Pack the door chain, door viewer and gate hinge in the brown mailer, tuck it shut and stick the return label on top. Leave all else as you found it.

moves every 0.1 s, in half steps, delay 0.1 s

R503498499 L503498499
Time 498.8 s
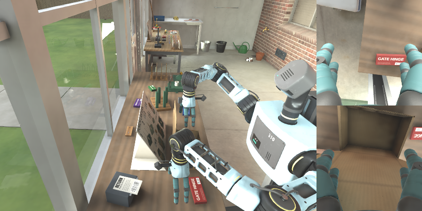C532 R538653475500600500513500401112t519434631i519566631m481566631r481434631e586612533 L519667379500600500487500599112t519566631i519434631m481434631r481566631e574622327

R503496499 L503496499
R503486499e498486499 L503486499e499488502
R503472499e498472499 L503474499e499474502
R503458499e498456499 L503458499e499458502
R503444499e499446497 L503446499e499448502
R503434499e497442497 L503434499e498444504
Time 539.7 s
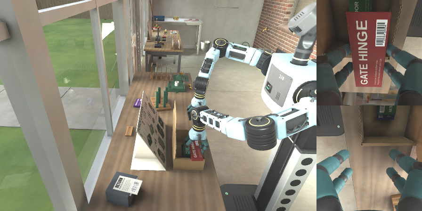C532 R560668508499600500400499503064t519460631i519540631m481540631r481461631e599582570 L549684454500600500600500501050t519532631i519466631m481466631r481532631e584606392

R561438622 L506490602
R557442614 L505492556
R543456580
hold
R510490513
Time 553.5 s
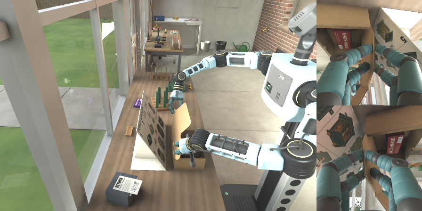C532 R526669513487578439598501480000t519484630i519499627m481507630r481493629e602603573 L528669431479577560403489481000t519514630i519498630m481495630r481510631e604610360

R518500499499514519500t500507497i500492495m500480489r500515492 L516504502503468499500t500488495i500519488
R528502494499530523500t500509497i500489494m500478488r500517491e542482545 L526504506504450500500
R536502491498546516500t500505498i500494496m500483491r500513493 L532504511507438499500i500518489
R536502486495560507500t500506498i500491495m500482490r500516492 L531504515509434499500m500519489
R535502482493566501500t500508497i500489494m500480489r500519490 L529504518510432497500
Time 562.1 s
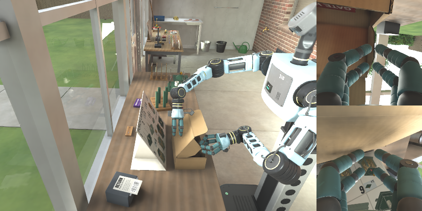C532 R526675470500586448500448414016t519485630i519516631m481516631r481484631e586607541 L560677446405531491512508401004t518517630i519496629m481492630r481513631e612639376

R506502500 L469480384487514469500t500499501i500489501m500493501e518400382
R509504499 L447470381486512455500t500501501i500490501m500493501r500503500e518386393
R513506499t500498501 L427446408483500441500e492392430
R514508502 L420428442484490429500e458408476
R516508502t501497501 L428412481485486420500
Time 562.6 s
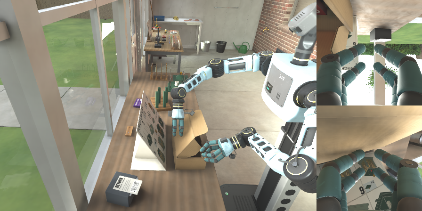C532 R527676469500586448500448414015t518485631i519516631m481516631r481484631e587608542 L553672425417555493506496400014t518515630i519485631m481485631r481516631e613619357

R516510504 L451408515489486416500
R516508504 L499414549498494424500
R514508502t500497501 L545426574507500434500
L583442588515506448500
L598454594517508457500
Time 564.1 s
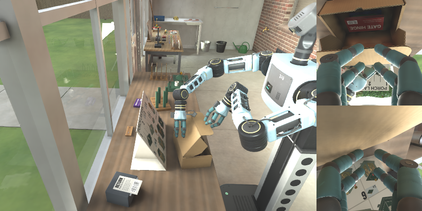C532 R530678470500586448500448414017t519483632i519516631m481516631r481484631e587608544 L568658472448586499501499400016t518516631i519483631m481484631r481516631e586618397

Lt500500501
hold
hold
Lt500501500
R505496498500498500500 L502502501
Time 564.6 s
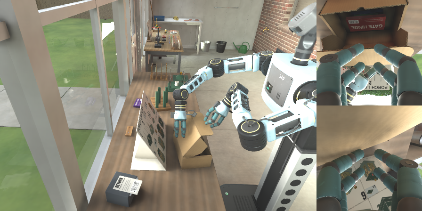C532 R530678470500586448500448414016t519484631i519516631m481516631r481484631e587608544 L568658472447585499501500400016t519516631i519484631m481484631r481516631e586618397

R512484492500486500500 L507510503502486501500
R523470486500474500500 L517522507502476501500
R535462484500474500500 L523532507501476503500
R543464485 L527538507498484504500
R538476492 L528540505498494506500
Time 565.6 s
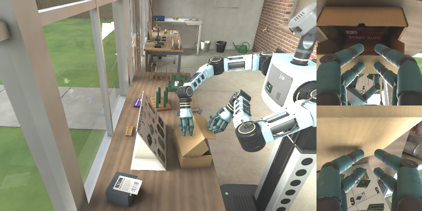C532 R539673467506586449511448415016t519484631i519516631m481516631r481484631e588606548 L575670473443582492513500401016t518516631i519484631m481484631r481516631e589625403

R518512503 L513550501500500511500
R516512502 L511548500500500511500
L506534500m500499500
R506504500 L503518499
hold
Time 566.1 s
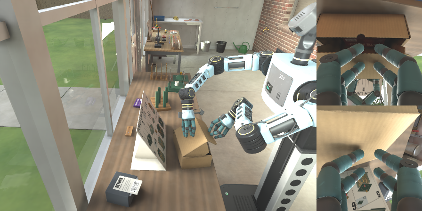C532 R542675468507586449511448415016t519484631i519516631m481516631r481484631e588606549 L577679474438578492513500401016t518516631i519484631m481484631r481516631e591629405

R503500499
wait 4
R501500498 Lr500501500
hold
hold
R501498498 Lm500501500
hold
hold
R504502500501500503500 L494514498498500506500
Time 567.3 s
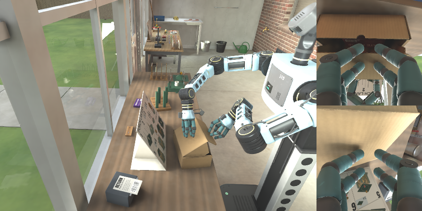C532 R542675467507586449511448415016t519484631i519516631m481516631r481484631e588606549 L577679474438578492513500401016t518516631i519484631m481484631r481516631e591629405

R507506499 L490528498498500510500
L484534498497500512500
R506504500499500502500 L477532497499500513500m500499500
L472526495499500513500
R504502500t500499501 L467520495499500513500
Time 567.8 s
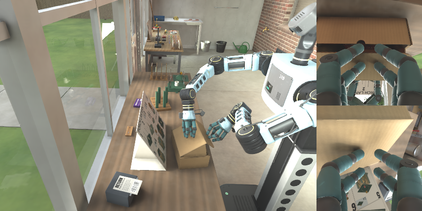C532 R542676467505586449512449415015t518485630i519516631m481516631r481484631e588606550 L574684474433574491513500401016t518516631i519484631m481485631r481517631e592630406

R504502500 L467516495498500514500
L467510495498500514500
R504502500 L476506495m500498501r500499500
L486502497
Rt501497501
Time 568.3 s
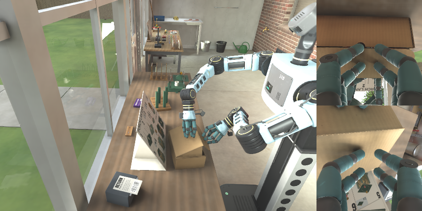C532 R542676467505586449512448415014t518486631i519516631m481516631r481484631e589606550 L568687473427567490513500401017t518516631i519483631m481485631r481516631e592631406

Li500501500m500498501
Rt501496501
hold
R488498497501500503500 Lm500497501
R460492492502500505500t501495501 Li500502500
R431496489506502511500
R414512484508504518500t500499500 L498500499
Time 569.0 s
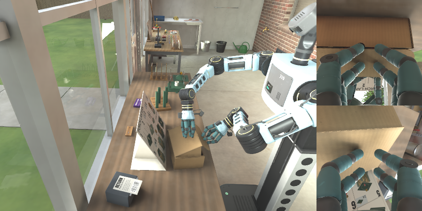C532 R537676467503586450513450415019t519482632i519516631m481516631r481484631e587607547 L568687473427567490513500401016t518516631i519484631m481484631r481516631e592631406

R409528485512504524500t500502500
R409540485512504529500
R409544485514504529500
R409544485514506529500
R425536487512504524500
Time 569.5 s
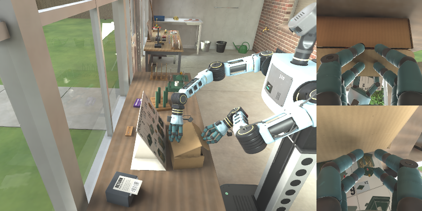C532 R520682464489589456518458411017t519483632i519516631m481516631r481484631e586610534 L568687473427567490513500401016t518516631i519484631m481484631r481516631e592631406

R454522492508504516500
R480510496
R494502500 Li500500499m500498501
hold
hold
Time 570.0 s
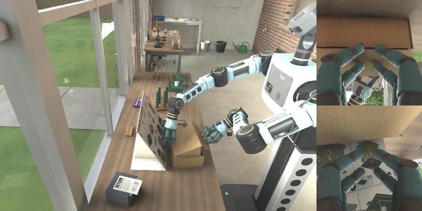C532 R512686463481590460520464409017t519483632i519516631m481516631r481484631e587613520 L568687473427567490513500401016t518516631i519484631m481484631r481516631e592631406

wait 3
R504498502
Li500500501
hold
R504498502 Li500499501
hold
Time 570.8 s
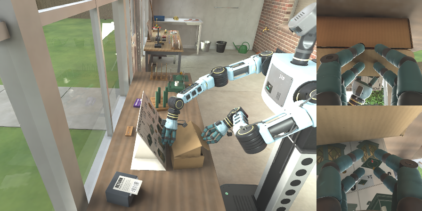C532 R512686463481590460520464409017t519483632i519516631m481516631r481484631e587613520 L568687473427567490513500401016t518516631i519484631m481484631r481516631e592631406

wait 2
R496514500499500502500
R493532501
R500542500
R510540502
R514528503 L496498498500502500500i500499500
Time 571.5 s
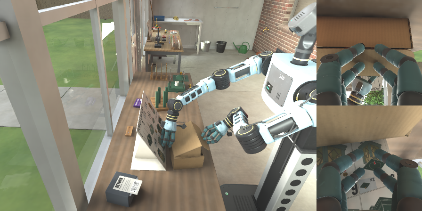C532 R511691463480589460520464409017t519483632i519516631m481516631r481484631e589616512 L568687473427567490513500401016t518516631i519484631m481484631r481516631e592631406

R514514503 L491496501500504500500
R514504503 L487494499
R514500502 L486492498m500499501
R516500502 L486492498499500502500r500501500e492488499
R518500503t500501499i500500499 L487494499
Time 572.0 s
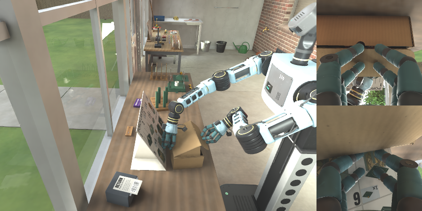C532 R512693464480589460521464409017t519484632i519516631m481516631r481484631e589617516 L566686473427567492511500401017t519516631i519484631m481484631r481515631e591630405

L486498498498500504500
L482500497
L480502496500500504500
L480502496
Ri500499500 L484502496
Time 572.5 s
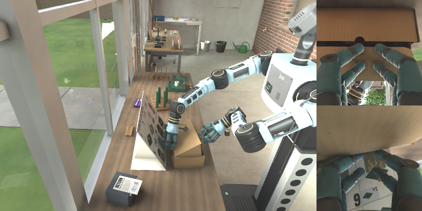C532 R514694464480589460521464409016t518484631i519517631m481516631r481484631e588617520 L563685472425565492511500401017t519516631i519483631m481484631r481516631e590628405

L490502498499498502500i500501500r500501501
hold
Rt501499500 L498500499m500498500
hold
Rt501499501 L498500499500500500500
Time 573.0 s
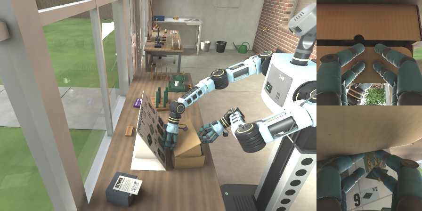C532 R514694464480589460521464409016t518484631i519516631m481516631r481484631e588617520 L562685472424565491511500401016t519516631i519484631m481484631r481516631e590628405

Rt501500501 L498502499
L494504498
L494510498r500502501
L496516498
Ri500499500 L503522499
L506526500
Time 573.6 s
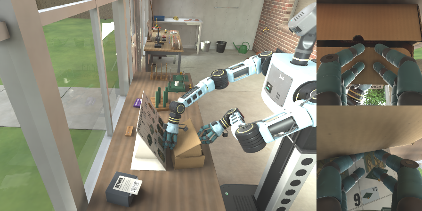C532 R514694464480589460521464409016t519484632i519516631m481516631r481484631e588617520 L561687472424564491511500401016t519516631i519484631m481483631r481515631e591629405

Rt501500499 L509530499m500500501r500503501
L511534500
L511530500m500501500
hold
R506498500
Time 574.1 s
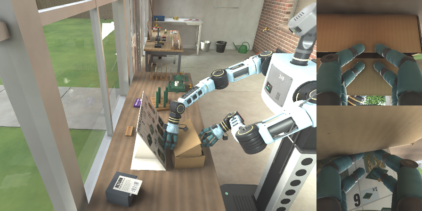C532 R514694464480589460521464409016t519484631i519516631m481516631r481484631e588617521 L563693472424564491511500401016t519516631i519484631m481483632r481517631e592631406

Rt500501500 L502502501
Lr500501500
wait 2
R506494500 Lr500499500
R508488501t500501500 L500500500
R511482500i500501500 L498500499
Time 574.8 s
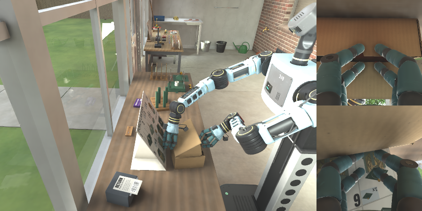C532 R514693464480589460521464409016t519484631i519516631m481516631r481484631e588616522 L563693472424565491511500401016t519516631i519484631m481484631r481517631e593632406

R511480500t500501500
R513480501499500497500
R514480503497500497500 Lr500499500
R524476505494498493500e495486535
R536472508490498492500e494480552
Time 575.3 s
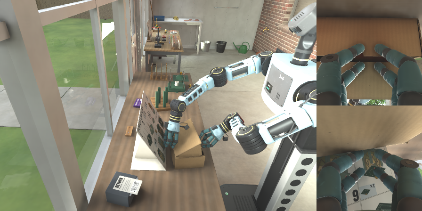C532 R515690464480589460520463409017t518484631i519516631m481516631r481484631e587615525 L563693472424565491511500401016t519516631i519484631m481484631r481517631e593632406

R548468509489498489500e497480561 Lm500501499r500499500
R557466508488498487500 Lr500499500
R559466509489498485500t501500500
R555470507489496485500t501499500
R545480507488496487500 Lm500499501
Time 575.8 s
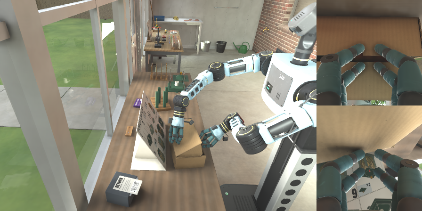C532 R525683465488587453518455413014t518486631i519517631m481516631r481484631e587611540 L563693472424565491511500401016t519516631i519484631m481485630r481517631e593631406

R535494505489496489500 Lr500498500
R526506504493498491500t502497501
R521512502497498492500t502496502
R514512502499500493500t502495502
hold
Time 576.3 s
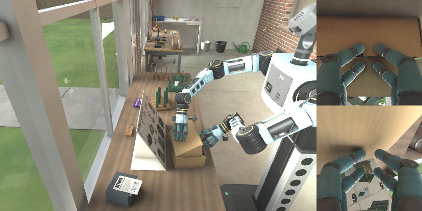C532 R530682466493585448517449415014t518487630i519517631m481516631r481484631e588611544 L563694472424565491511500401016t519516631i519484631m481484631r481515631e593631406

R507506499t501494502 Lr500501500
Rt501493502
Lr500502500
Rt502492502
R507506499501500498500 L503498499t500510500i500490500m500489500r500513500
R509508499500498494500t502492502 L509498499m500487499r500515500
